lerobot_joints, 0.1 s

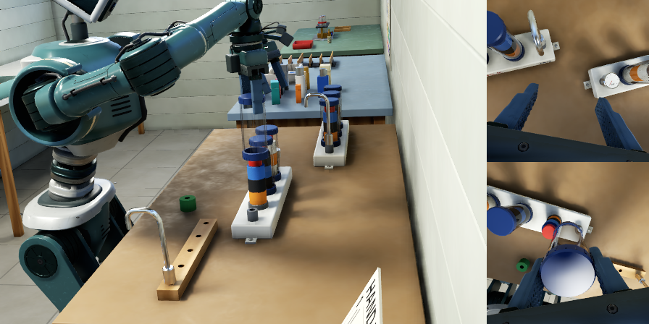R joints 108 29 -84 95 -73 103 40, 440 -94 283, 1 0 -100, 49 -87 0, 55. L joints 121 83 -104 119 -83 79 11, 425 339 237, 37 -18 -91, -43 -90 0, 73. Torso joints 415. Base. Camera 695 -1429 588, -20 93 -30, 98 18 -8
{"right_j1.pos": 107.7, "right_j2.pos": 28.6, "right_j3.pos": -83.5, "right_j4.pos": 95.2, "right_j5.pos": -73.3, "right_j6.pos": 102.7, "right_j7.pos": 39.7, "right_grip.pos": 50, "left_j1.pos": 121.2, "left_j2.pos": 83.0, "left_j3.pos": -104.3, "left_j4.pos": 118.5, "left_j5.pos": -82.9, "left_j6.pos": 78.7, "left_j7.pos": 10.7, "left_grip.pos": 67, "t1.pos": 415.2, "forward.pos": 0.0, "left.pos": 0.0, "turn_left.pos": 0.0}

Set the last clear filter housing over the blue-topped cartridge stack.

{"right_j1.pos": 107.5, "right_j2.pos": 25.1, "right_j3.pos": -83.4, "right_j4.pos": 95.2, "right_j5.pos": -73.1, "right_j6.pos": 101.7, "right_j7.pos": 42.7, "right_grip.pos": 45, "left_j1.pos": 121.2, "left_j2.pos": 83.0, "left_j3.pos": -104.2, "left_j4.pos": 118.6, "left_j5.pos": -82.9, "left_j6.pos": 78.8, "left_j7.pos": 10.8, "left_grip.pos": 67, "t1.pos": 415.2, "forward.pos": 0.0, "left.pos": 0.0, "turn_left.pos": 0.0}
